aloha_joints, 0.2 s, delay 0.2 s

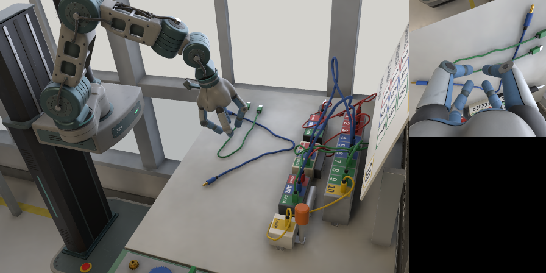R joints 62 -79 20 105 -6 42 -5, 544 15 937, 18 14 -97, 87 44 23, 34, tips 0 -26 158, 26 0 158, 0 26 157, -26 0 158. Torso joints 578. Base. Camera 938 -900 1634, -37 72 -59, 92 38 -12
[1.074, -1.385, 0.344, 1.835, -0.111, 0.739, -0.081, 0.21, 0.000, -0.026, 0.158, 0.026, 0.000, 0.158, 0.000, 0.026, 0.157, -0.026, 0.000, 0.158, 0.578, 0.000, 0.000, 0.000]

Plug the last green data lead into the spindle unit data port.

[0.973, -1.397, 0.333, 1.815, -0.068, 0.783, 0.302, 0.21, 0.000, -0.026, 0.158, 0.027, 0.000, 0.158, 0.000, 0.027, 0.158, -0.027, 0.000, 0.158, 0.578, 0.000, 0.000, 0.000]
